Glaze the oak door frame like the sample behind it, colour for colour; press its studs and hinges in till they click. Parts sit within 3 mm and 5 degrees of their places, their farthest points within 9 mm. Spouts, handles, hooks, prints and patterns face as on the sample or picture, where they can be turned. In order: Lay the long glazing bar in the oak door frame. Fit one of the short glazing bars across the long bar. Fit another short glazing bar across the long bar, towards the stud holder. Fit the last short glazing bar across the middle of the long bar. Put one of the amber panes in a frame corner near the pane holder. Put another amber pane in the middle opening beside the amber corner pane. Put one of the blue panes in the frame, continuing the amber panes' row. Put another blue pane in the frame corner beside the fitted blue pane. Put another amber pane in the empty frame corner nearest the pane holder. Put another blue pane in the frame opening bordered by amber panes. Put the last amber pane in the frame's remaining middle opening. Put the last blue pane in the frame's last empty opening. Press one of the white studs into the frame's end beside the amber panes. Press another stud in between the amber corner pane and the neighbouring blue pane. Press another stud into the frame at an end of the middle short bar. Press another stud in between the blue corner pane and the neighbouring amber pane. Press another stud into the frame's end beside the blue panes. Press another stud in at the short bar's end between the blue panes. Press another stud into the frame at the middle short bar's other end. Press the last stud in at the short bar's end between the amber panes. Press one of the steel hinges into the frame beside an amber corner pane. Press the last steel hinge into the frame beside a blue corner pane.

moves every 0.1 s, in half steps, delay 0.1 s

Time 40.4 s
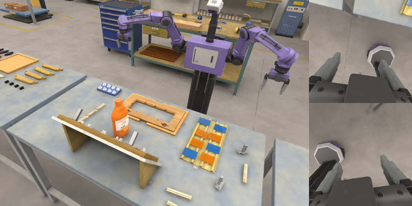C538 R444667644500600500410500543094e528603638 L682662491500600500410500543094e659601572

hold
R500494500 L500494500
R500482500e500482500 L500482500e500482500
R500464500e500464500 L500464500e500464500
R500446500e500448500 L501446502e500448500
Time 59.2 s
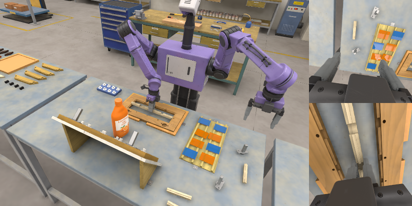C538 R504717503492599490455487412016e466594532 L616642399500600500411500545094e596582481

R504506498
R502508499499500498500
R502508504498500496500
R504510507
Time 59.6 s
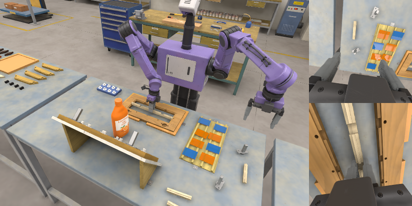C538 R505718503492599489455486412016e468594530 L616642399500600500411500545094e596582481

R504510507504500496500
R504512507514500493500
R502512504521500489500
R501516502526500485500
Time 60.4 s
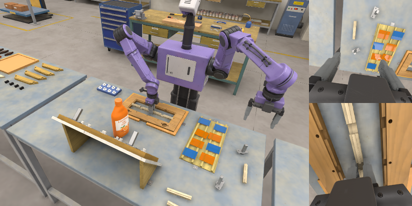C538 R505720503501600502454502411016e460600530 L616642400500600500411500545094e596582481

hold
hold
R500504500
R502502499500500500519
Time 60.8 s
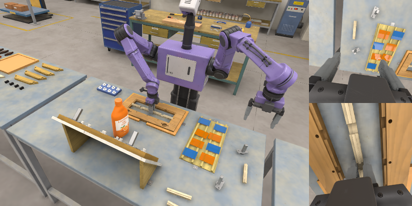C538 R505720503500600500454500411016e461599530 L616642400500600500411500545094e596582481

hold
hold
R500498500
R501494502
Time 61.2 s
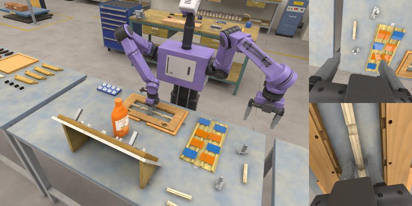C538 R505721503500600500454500411035e462599530 L616642399500600500411500545094e596582481

R501474502
R500450500
R500424500
R494408501
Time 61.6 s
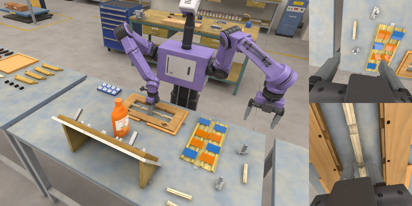C538 R505717503500600500454500411035e461597532 L616642399500600500411500545094e596582481

R470406502e457476591
R437416500e441492604
R403444500e430514605
R381470500e433528599
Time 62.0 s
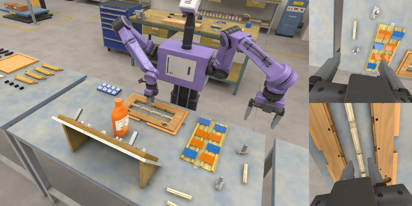C538 R501702503500600500454499411035e454592547 L616642399500600500411500545094e596581481

R370490501e439538592
R368498500e446542583
R368500500e454546577
R368500500e462546571
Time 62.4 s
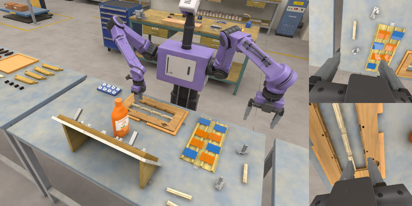C538 R481698503501600500454500411035e443598564 L616642399500600500411500545094e596581481

R366502501e467546564
R366502501e474544556
R366502501e479542547
R368502500e482540536
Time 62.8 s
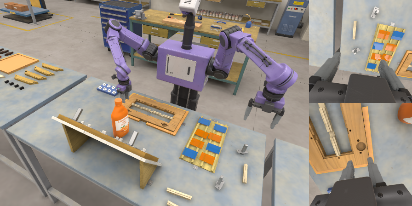C538 R458697503501600500454500411035e437606576 L616642399500600500411500545094e596581481

R386502502
R411502501
R445502501
hold
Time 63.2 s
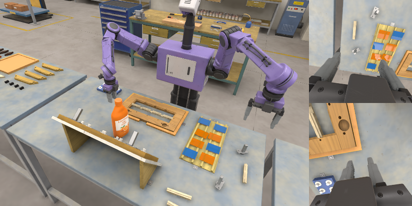C538 R439698503501600500454500411035e434612581 L616642399500600500411500545094e596582481

hold
hold
hold
hold
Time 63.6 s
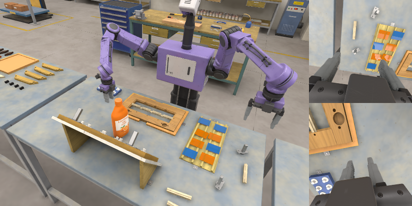C538 R436698503500600500454500411035e434612581 L616642399500600500411500545094e596582481

L500504500
L504518498504500498500e507502492
L511548495509498495500e520508478
L520586490515496495500e538518460
L524622486519496493500e555530445
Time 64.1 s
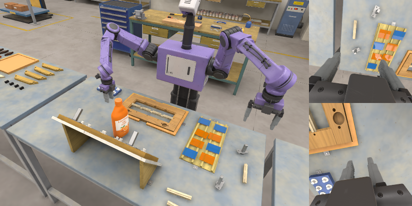C538 R435698503500600500454500411035e434612581 L617645399501600502411500545094e597582479

L526650485519498493500e570542435
L523668484516500492500e584554431
L518676482510502493500e593566431
L512672478e600576436
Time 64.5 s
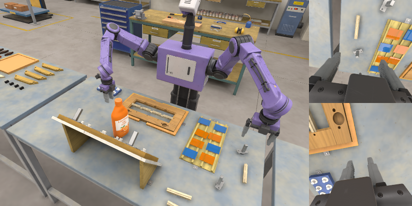C538 R436698503500600500454500411035e434612581 L621668397505599513410499543094e608588469

L505662475496500500500e601582447
L503644470487498505500e600582458
L499622467482496509500e592578474
L500596464479496511500e584572484
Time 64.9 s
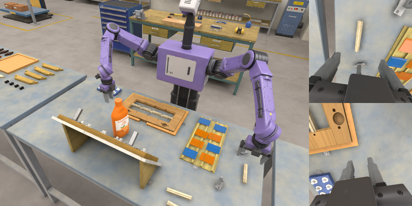C538 R436698503500600500454500411035e434612581 L622697393507599514410500544094e624602459

L502570468480494510500e568560492
L503546474481494507500e553544498
L502526481e533526503
hold
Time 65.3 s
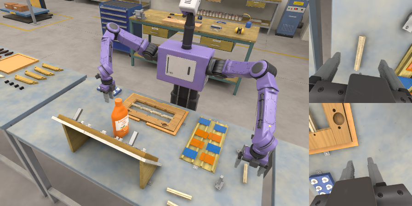C538 R436698503500600500454500411035e434612581 L623711387501600503409500541094e636613457

hold
L500500500498500501500
hold
hold
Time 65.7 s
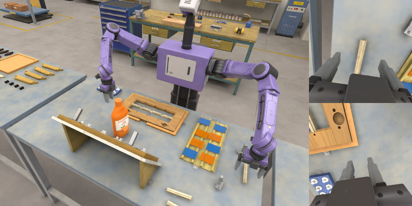C538 R436698503500600500454500411035e434612581 L623712386500600500408500540094e638615457

L499502498500500500460
L495514487500498500460
L490528476500498500460
L491540478500498500483
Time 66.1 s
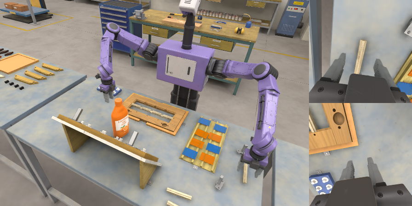C538 R436698503500600500454500411035e434612581 L623713386500600500408500540055e638615456

L493544486
L497534495
L500520500
L501508502
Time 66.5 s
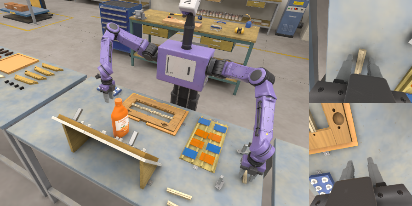C538 R435698503500600500454500411035e434612581 L621720383500600500408500539038e635620453

hold
hold
L500500500500500500462
hold
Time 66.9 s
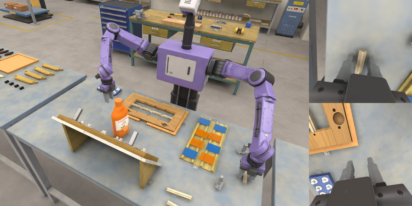C538 R436698503500600500454500411035e434612581 L621721383500600500408500539038e635621453

hold
hold
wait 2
Le510506502
L500500500e520514503
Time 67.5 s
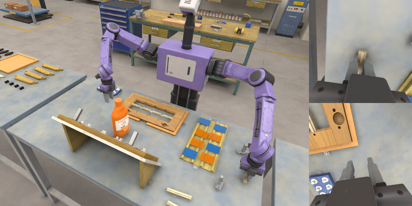C538 R436698503500600500454500411035e434612581 L621721383500600500408500539015e635621453

Le530522505
Le535528507
L500488500
L500466500
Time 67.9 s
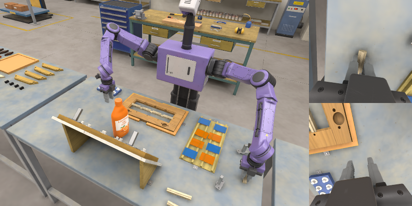C538 R436698503500600500454500411035e434612581 L621721383500600500408500539015e639624454

L489444510500502500500
L469428531
L445434559
L424454581502502499500e517444534
